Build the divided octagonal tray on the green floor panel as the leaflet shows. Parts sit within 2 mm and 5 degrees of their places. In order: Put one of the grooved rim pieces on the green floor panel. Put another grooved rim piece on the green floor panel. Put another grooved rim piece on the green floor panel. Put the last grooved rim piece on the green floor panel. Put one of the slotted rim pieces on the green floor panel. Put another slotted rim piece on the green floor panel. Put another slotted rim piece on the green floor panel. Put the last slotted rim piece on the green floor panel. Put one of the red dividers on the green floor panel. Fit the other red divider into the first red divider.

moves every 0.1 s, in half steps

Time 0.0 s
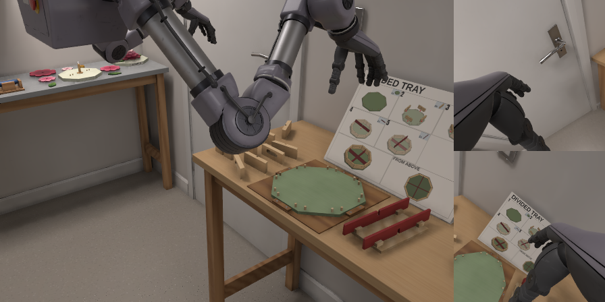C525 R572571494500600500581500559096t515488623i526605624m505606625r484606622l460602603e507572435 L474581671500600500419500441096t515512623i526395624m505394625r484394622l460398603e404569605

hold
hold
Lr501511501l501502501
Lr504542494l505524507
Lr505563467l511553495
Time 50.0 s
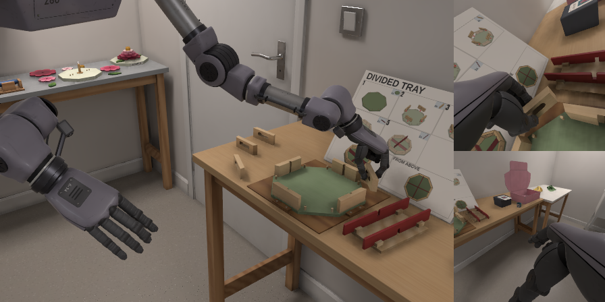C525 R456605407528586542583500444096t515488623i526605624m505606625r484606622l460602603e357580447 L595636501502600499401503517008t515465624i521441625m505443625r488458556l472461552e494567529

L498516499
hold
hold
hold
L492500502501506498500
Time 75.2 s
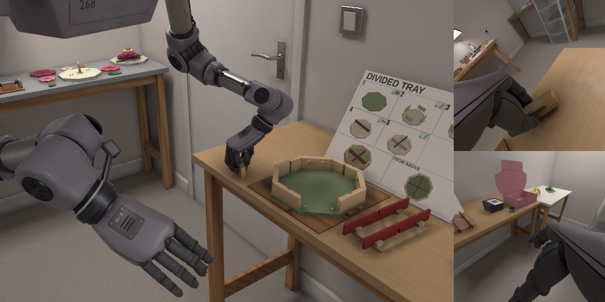C525 R480605387528586542583500444096t515488623i526605624m505606625r484606622l460602603e381580427 L509644532500600500598500520008t515467625i521444626m505444625r489460562l473462556e470569572

L505454496500496500500r500500497l500500498
L512438486500492500500
L531442465499480502500r500499497l500499498
L547458440499468502500
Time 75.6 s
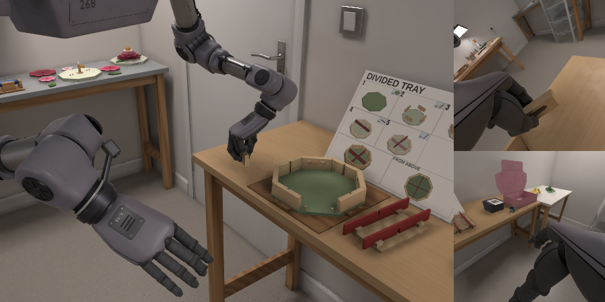C525 R480605387528586542583500444096t515488623i526605624m505606625r484606622l460602603e381580426 L512633528500600500596500527008t515467624i521443626m505444625r489460559l473462554e476563578

L565476416499458502500r500499498l500499498
L573494405498450503500
L580500402499446502500
L579500403499448502500r500498499l500499499
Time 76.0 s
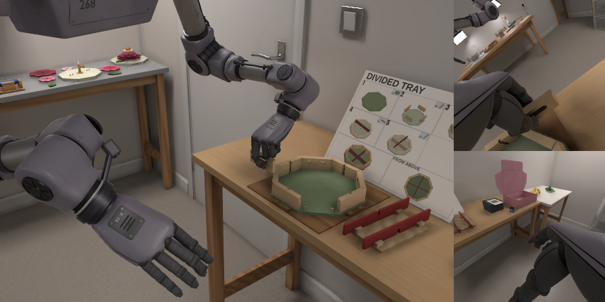C525 R480605387528586542583500444096t515488623i526605624m505606625r484606622l460602603e381580427 L527630509498600500580501559008t515467624i521443626m505444625r488459557l473461552e484571565

L577500402498448499500
L578500401498446499500
L577500402498446499500
L580502402498446499500
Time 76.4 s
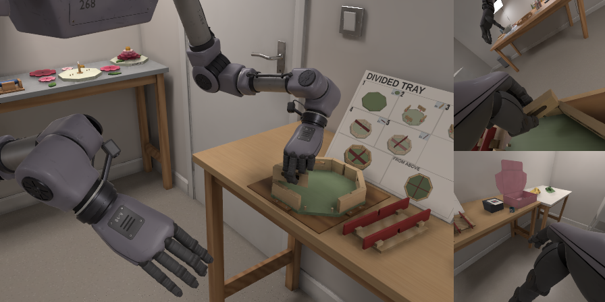C525 R480605387528586542583500444096t515488623i526605624m505606625r484606622l460602603e381580427 L544630487498600498551503586008t515467624i521443626m505444625r488457556l472460551e491578546

L569502414498454499500
L559506426498460499500
L538522453499474497500
L520536477499486497500
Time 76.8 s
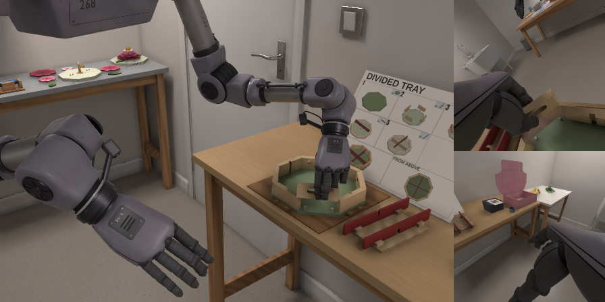C525 R480605387528586542583500444096t515488623i526605624m505606625r484606622l460602603e381580427 L557632471498600496524504597008t515467624i521443626m505444625r488457556l472460551e495580531

L506536492
L500526500
L499514502
hold
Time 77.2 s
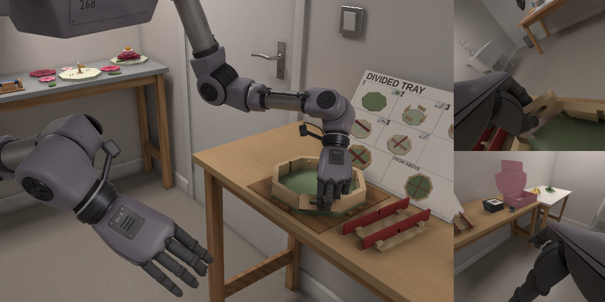C525 R480605387528586542583500444096t515488623i526605624m505606625r484606622l460602603e381580427 L558637470499600496522504598008t515467624i521443626m505444625r488457556l472460551e494580528

hold
L502502508502496501500
L503502517503492502500
L504502522503494502500
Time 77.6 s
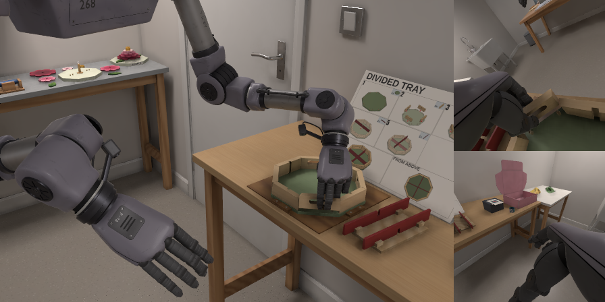C525 R480605387528586542583500444096t515488623i526605624m505606625r484606622l460602603e381580426 L558638473498600498518503598008t515467624i521443626m505444625r488457556l472460551e494580530

L506500521502496501500
L504502515
L501504510
L499506504
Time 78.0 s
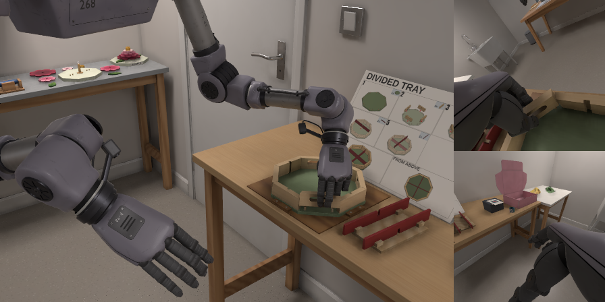C525 R480605387528586542583500444096t515488623i526605624m505606625r484606622l460602603e381580426 L559638476498600498517502598008t515467624i521443626m505444625r488457556l472460551e495580533

L500510500
L501512498
L500514500i499514494m500510495l500499499
L500514500
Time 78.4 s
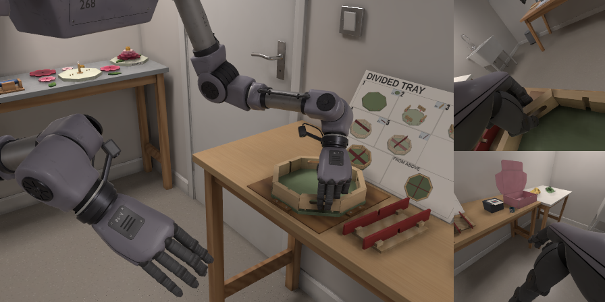C525 R480605387528586542583500444096t515488623i526605624m505606625r484606622l460602603e381580427 L559641476498600498517502598008t515467624i521443626m505443625r488457556l472460551e495580532

L500514500
L500506500
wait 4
L497502501
hold
hold
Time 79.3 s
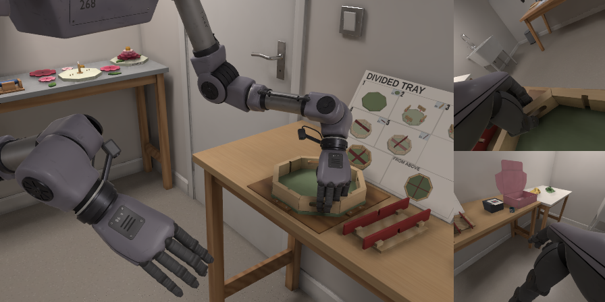C525 R480605387528586542583500444096t515488623i526605624m505606625r484606622l460602603e381580427 L559642476498600498517502598008t515467624i521443626m505443625r488457556l472459551e495580531

L499500502t503482494i499511496m500508497
Lt501494498i500504499m500503499
Lt500501500i500499500m500500499
L500500500m500499500
L501500503i500499500
L501498503t500501500m500499500
L501486503t500503500i500497500m500497500
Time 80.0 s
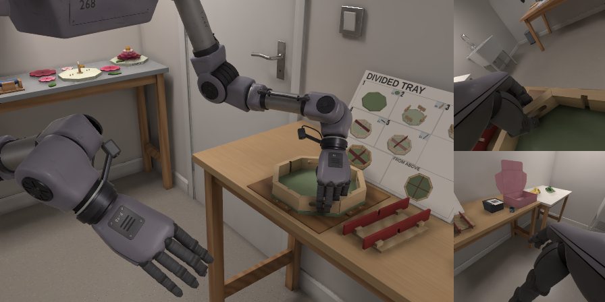C525 R480605387528586542583500444096t515488623i526605624m505606625r484606622l460602603e381580427 L559642476498600498517502598013t515469625i521441626m505441626r488457556l472459551e495580532

L502472501502498501500t500506500i501492499m500493499r500501503l500501502
L507452497500494500500t500508500i501489499m500490500r500502506l500501504
L517438492500488500500t500507500i501490500m500491500r500503507l500501504
L537450484500472500500t500503500i500495500r500502506l500501505
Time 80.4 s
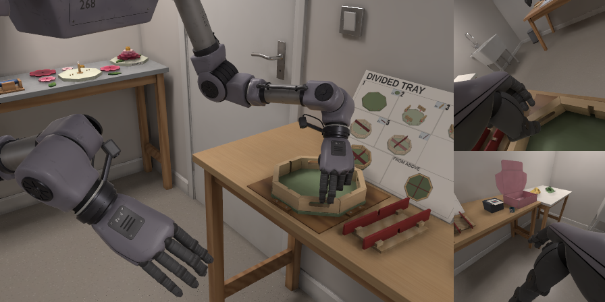C525 R480605387528586542583500444096t515488623i526605624m505606625r484606622l460602603e381580426 L560632476498600498512502599031t514477625i522430625m505431625r489459561l472460554e495579534

L559470472501456498500r500501504l500501504
L572488464501444498500l500501504
L579498461501438498500l500501502
L574510465502442497500r500500501
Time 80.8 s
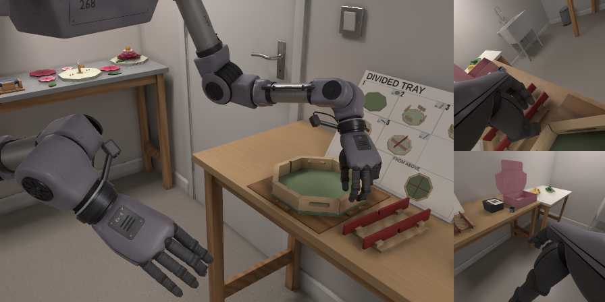C525 R480605387528586542583500444096t515488623i526605624m505606625r484606622l460602603e381580427 L575628469499600499473501596033t514477625i523429625m505429625r489460565l473462559e498579526

L562520469502450497500
L540524479502466497500
L521522490501482498500
L508514498
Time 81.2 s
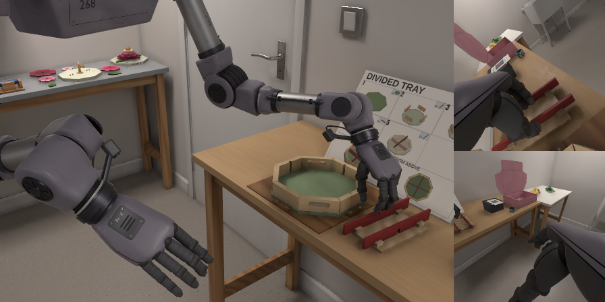C525 R480605387528586542583500444096t515488623i526605624m505606625r484606622l460602603e381580427 L585633464500600499449500586033t515477625i523429625m505429625r489460566l473462559e500578517

hold
hold
L498500499
L500502500t500497500i500501500m500501500
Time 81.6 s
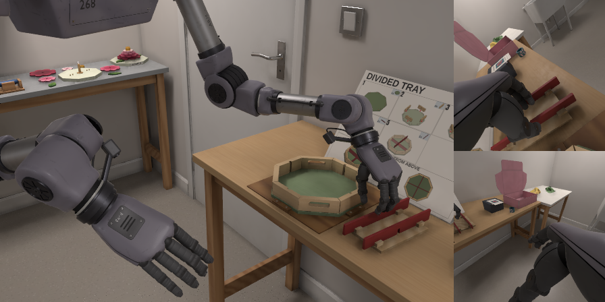C525 R480605387528586542583500444096t515488623i526605624m505606625r484606622l460602603e381580427 L585633464500600499449501586033t515477625i523429625m505429625r489460566l473462559e500578517

L502510501t500494500i500505500m500505500
L503520499501498498500
L503528499t500494500i500505500m500505500
L500534500t500495500i500505500m500505500
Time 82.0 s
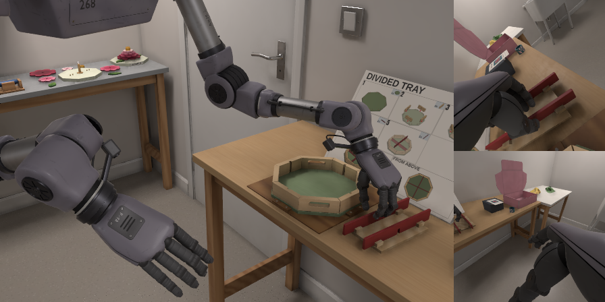C525 R480605387528586542583500444096t515488623i526605624m505606625r484606622l460602603e381580427 L585638464501600500448500586020t515470625i522435625m505435625r489460566l473462559e500578516

L500526500t500495500i500505500m500505500
L500518500t500495500i500505500m500505500
Lt500495500i500505500m500505500
L500502500t500495500i500505500m500505500
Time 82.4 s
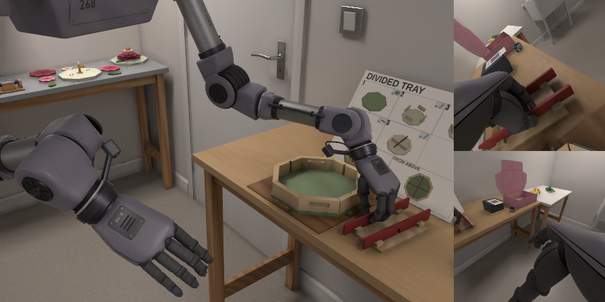C525 R480605387528586542583500444096t515488623i526605624m505606625r484606622l460602603e381580427 L585641464501600500448500586008t515464625i521441625m505441625r489460566l473462559e501578515

Lt500494500i500505500m500505500
Lt500494500i499505500m500505500
Lt500499500i499506500m500500499
Lt501492497i500503498m500503498
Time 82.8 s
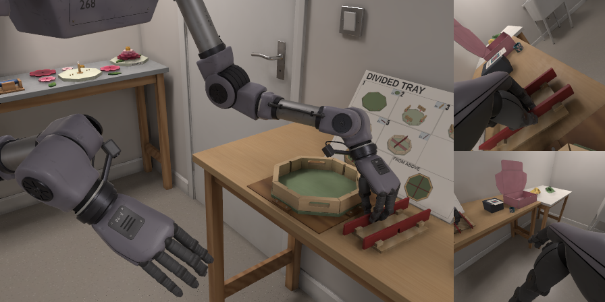C525 R480605387528586542583500444096t515488623i526605624m505606625r484606622l460602603e381580427 L585641464501600500448501586003t514463626i521445626m505444625r489460566l473462559e501578515

Lt502485494i500505497m500506497r500500497l500500498
Lt503479492i499508496m500508497
Lt502481493m500508496r500500497l500500497
L501498498t502483493m500509496r500500497
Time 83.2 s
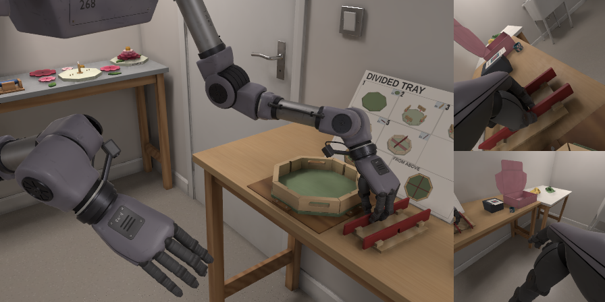C525 R480605387528586542583500444096t515488623i526605624m505606625r484606622l460602603e381580427 L585641464501600500448500586001t514460624i521444626m505444625r489460563l473462556e501578515

L500486500500498500500r500500497l500500498
L498470503500494500500r500500497l500500498
L493450514500482500500
L486438524499468502500r500499497l500499498
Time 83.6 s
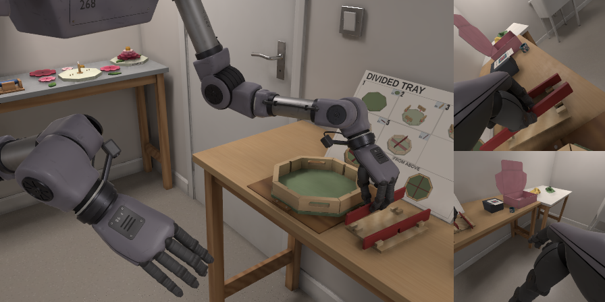C525 R480605387528586542583500444096t515488623i526605624m505606625r484606622l460602603e381580426 L584633466501600500440501580001t514460624i521444625m505444625r489460559l473462554e498579517

L478454536499454502500
L473474544498440499500
L468492548498434499500i499509496m500508496r500499499l500499498
L468500551498432499500
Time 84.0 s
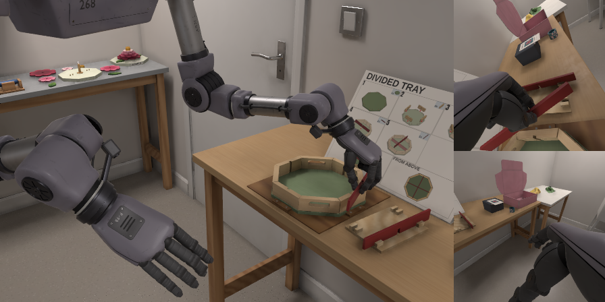C525 R480605387528586542583500444096t515488623i526605624m505606625r484606622l460602603e381580426 L578628476501600499412502547001t514460624i521444625m505444625r488459557l472461552e485583522

L471502550499432497500
L471500550499432497500r500499499l500499499
L470502549499432497500
L470502552501432498500
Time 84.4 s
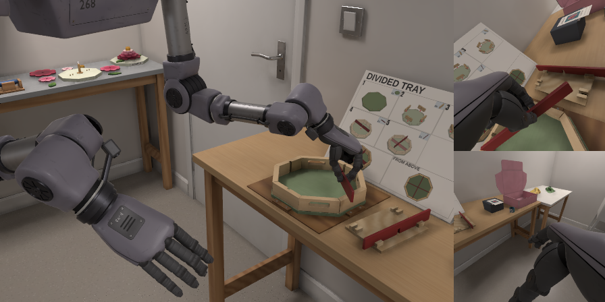C525 R480605387528586542583500444096t515488623i526605624m505606625r484606622l460602603e381580426 L572628487504600499400504497001t514460624i521444625m505444625r488458556l472460551e473584522

L470502549501434498500
L471502548501434498500
L473504544501438498500
L476506539503446499500
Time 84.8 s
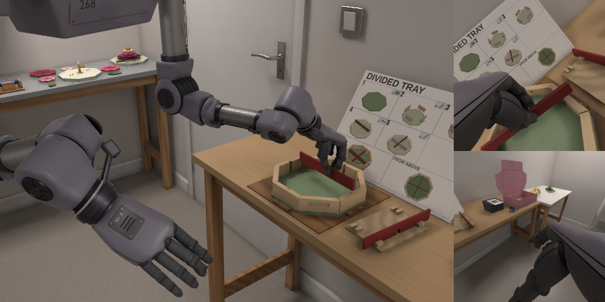C525 R480605387528586542583500444096t515488623i526605624m505606625r484606622l460602603e381580426 L566628497506600501412505452001t514460624i521444625m505444625r488458556l472460551e468584520

L485506526503464499500
L492508512502482501500
L497506505
hold
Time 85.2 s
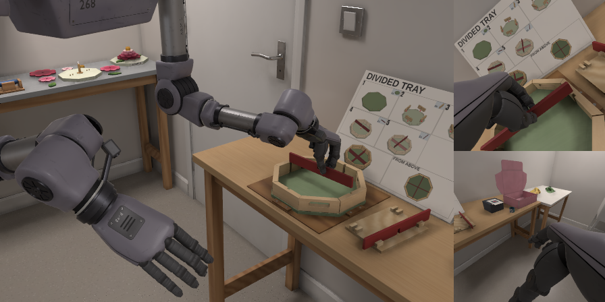C525 R480605387528586542583500444096t515488623i526605624m505606625r484606622l460602603e381580427 L564629500505600502419505441001t514460624i521444625m505444625r488458556l472460551e468584519

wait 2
L500498500
L500494500
L501498498504500501500
L499504497506502502500
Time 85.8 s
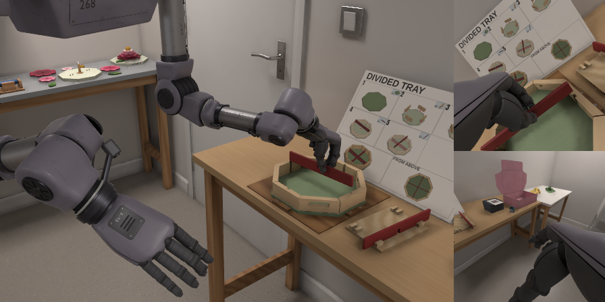C525 R480605387528586542583500444096t515488623i526605624m505606625r484606622l460602603e381580427 L564629500505600503419506442001t514460624i521444625m505444625r488458556l472460551e468584519

L499506497507502504500
L499506497507502504500
L501506498
L500506500
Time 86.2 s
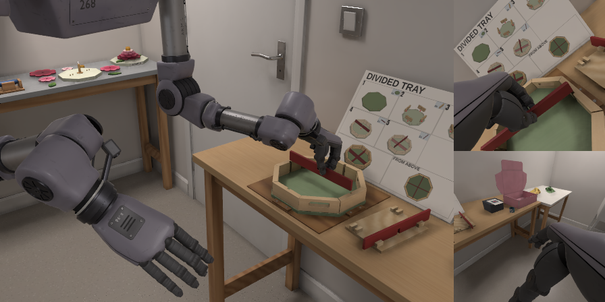C525 R480605387528586542583500444096t515488623i526605624m505606625r484606622l460602603e381580427 L564630499502600507418506443001t514460624i521444625m505444625r488458556l472460551e469584517

hold
L500500500
hold
Lt503483494
hold
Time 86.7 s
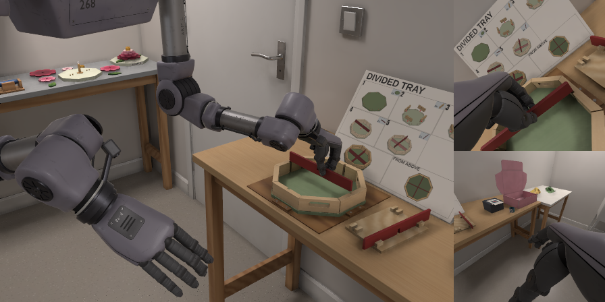C525 R480605387528586542583500444096t515488623i526605624m505606625r484606622l460602603e381580427 L564630499503600507418506443001t515460624i521444625m505445625r488458556l472460551e469584517

hold
hold
L498504499
L500508500
L500510500
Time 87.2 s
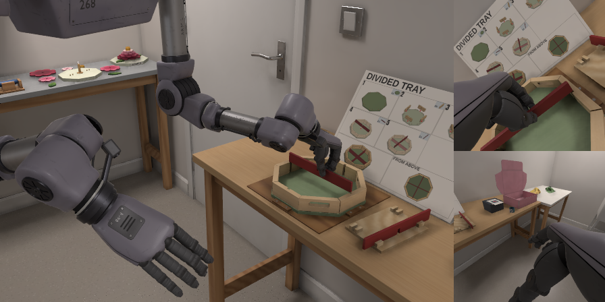C525 R480605387528586542583500444096t515488623i526605624m505606625r484606622l460602603e381580427 L564631499503600507418506443001t515460624i521444625m505445625r488458556l472460551e469584517

L500508500
L500506500
hold
L500500500
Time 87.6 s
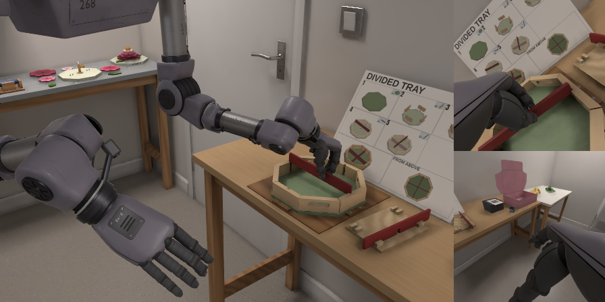C525 R480605387528586542583500444096t515488623i526605624m505606625r484606622l460602603e381580427 L564632499503600507418506443001t515460624i521444625m505445625r488458556l472460551e469584517

hold
L500498500
L500488500
L500478500
L500484500499502502500
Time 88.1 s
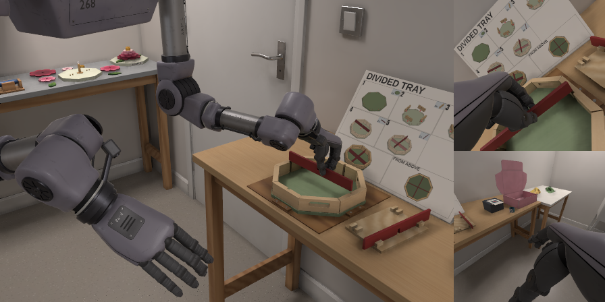C525 R480605387528586542583500444096t515488623i526605624m505606625r484606622l460602603e381580427 L564630499502600507418506443001t515460624i521444625m505445625r488458556l472460551e469584517

L500498500497502501500
L499504502
L499504502
hold
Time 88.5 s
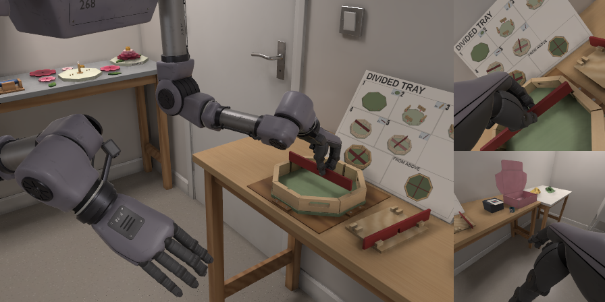C525 R480605387528586542583500444096t515488623i526605624m505606625r484606622l460602603e381580427 L564630499502600506418505444001t515460624i521444625m505445625r488458556l472460551e468584518

hold
L503502499502502501500
L503504499
L502504501
L500506500
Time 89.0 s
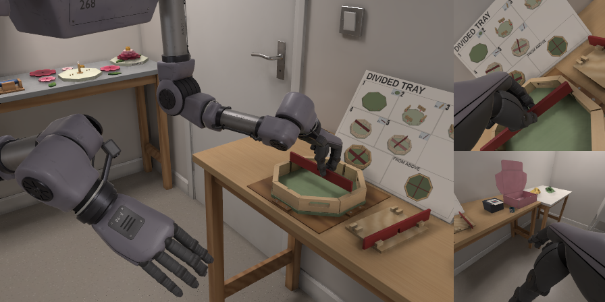C525 R480605387528586542583500444096t515488623i526605624m505606625r484606622l460602603e381580427 L564631499502600507417505444001t515460624i521444625m505445625r488458556l472460551e469584518

L500510500
L500510500
hold
hold
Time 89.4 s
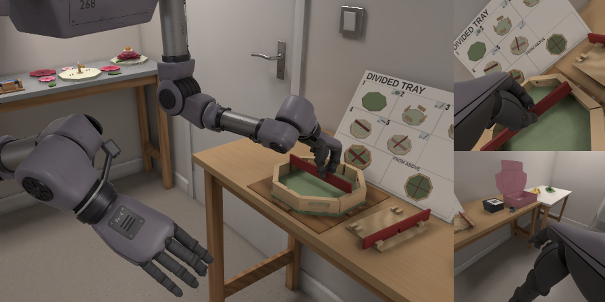C525 R480605387528586542583500444096t515488623i526605624m505606625r484606622l460602603e381580427 L564632500502600507417505444001t515460624i521444625m505445625r488458556l472460551e469584518

L500500500
hold
L500502500
L500506500499500502500
L498512499
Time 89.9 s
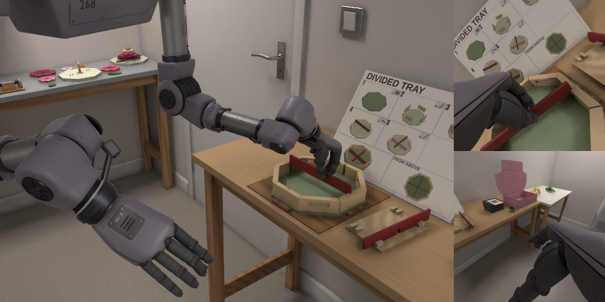C525 R480605387528586542583500444096t515488623i526605624m505606625r484606622l460602603e381580427 L564633500501600506417505444001t515460624i521444625m505445625r488458556l472460551e469584518

L500516500
L498520499
L500522500
L500522500
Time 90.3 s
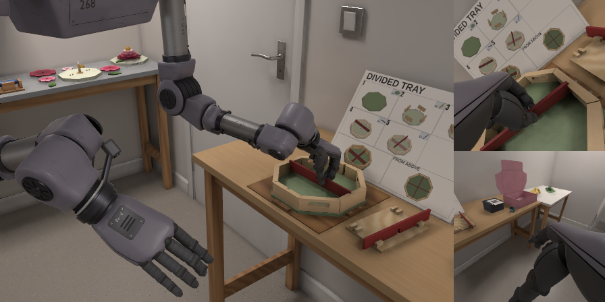C525 R480605387528586542583500444096t515488623i526605624m505606625r484606622l460602603e381580427 L564638499501600506417504444001t515460624i521444625m505445625r488458556l472460551e469584518

L500518500
L500514500
L500506500498502499500
hold
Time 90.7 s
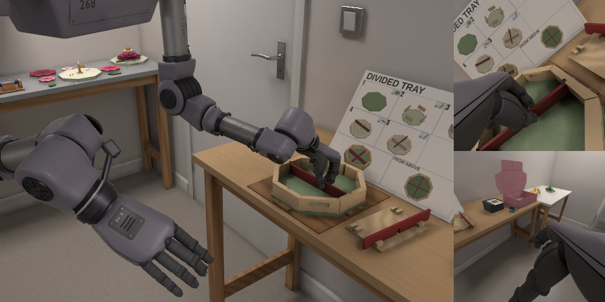C525 R480605387528586542583500444096t515488623i526605624m505606625r484606622l460602603e381580427 L564640499502600506417505445001t515460624i521444625m505445625r488458556l472460551e470584518

hold
L500500500
Lt501487495i499507497m500506497
Lt500496499i500503499m500502499
L500498500t500501500i500499500m500499500
hold
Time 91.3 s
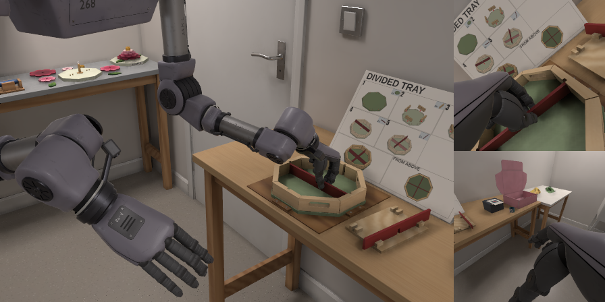C525 R480605387528586542583500444096t515488623i526605624m505606625r484606622l460602603e381580427 L564640499502600506417504445003t515461625i521443625m505444625r488458556l472460551e469584519

L498498499i500499500m500499500
L498488499t500501500i500499500m500499500
L501476498t500503500i500497500m500497500
L504458493500506500500t500507500i501494500m500494500r500501503l500501502
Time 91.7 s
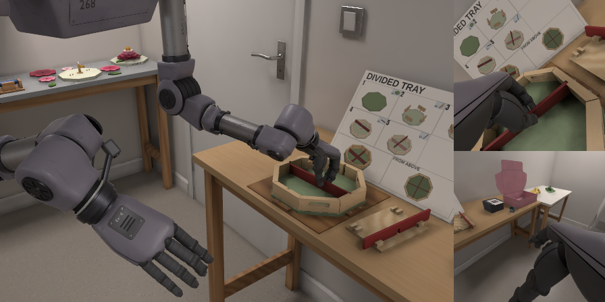C525 R480605387528586542583500444096t515488623i526605624m505606625r484606622l460602603e381580427 L564638499502600506417504445007t515463625i521441625m505442625r488458556l472460551e469584519

L509444482500516500500t500510500i501491500m500491500r500502506l501502505
L519456467499532502500t500511500i501490500m500489500r500502506l501502506
L528476454499546502500t500509500i501492500r500501506l500502505
L535490444499554502500i500496500r500500504l500501504
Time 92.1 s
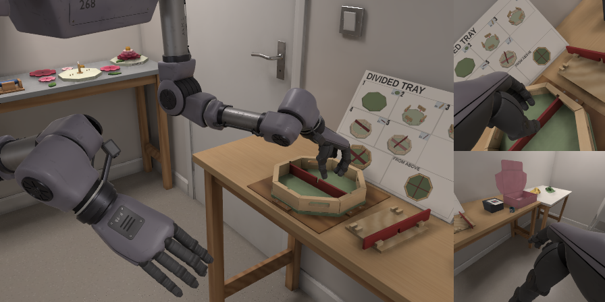C525 R480605387528586542583500444096t515488623i526605624m505606625r484606622l460602603e381580427 L568629493502600505406504465030t515475625i523430625m505430625r489460563l473462557e470584517

L537496438497560501500r500500503
L539498435497562501500
L537500438497560501500
L538500436497562501500
